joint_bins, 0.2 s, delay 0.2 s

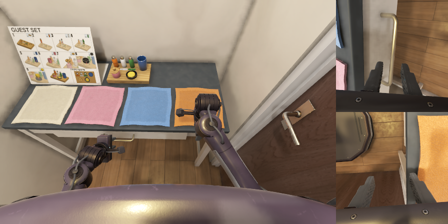R joints 3 9 -28 108 31 -108 -92, 418 -129 866, 0 0 -100, 100 0 0, 59. L joints -31 9 5 110 -13 -44 -76, 401 271 769, 57 -1 -82, -82 2 -57, 30. Torso joints 791. Base. Head 0 57. Camera 123 1 1488, 54 0 -84, 0 -100 0

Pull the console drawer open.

128 128 128 128 128 128 128 136 135 129 125 116 130 132 126 69 128 128 128 128 128 128
